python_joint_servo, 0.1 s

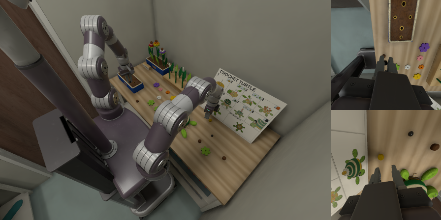R joints -9 46 32 58 1 44 80, 546 -109 73, 0 1 -100, -95 -32 0, 33. L joints 45 9 30 110 -3 28 36, 297 429 176, 2 6 -100, 98 -21 1, 13. Torso joints 753. Base. Camera -7 -387 876, 36 49 -79, 77 -64 -4
right.servo_j([-0.158, 0.800, 0.553, 1.014, 0.009, 0.771, 1.399])
right.gripper.move(0.033)
left.servo_j([0.777, 0.163, 0.522, 1.913, -0.059, 0.489, 0.635])
left.gripper.move(0.013)
torso.move(0.753)
base.move(0.000, 0.000, 0.000)

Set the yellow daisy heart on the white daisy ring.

right.servo_j([-0.133, 0.866, 0.519, 0.954, -0.002, 0.795, 1.425])
left.servo_j([0.777, 0.163, 0.522, 1.912, -0.060, 0.490, 0.636])
left.gripper.move(0.000)
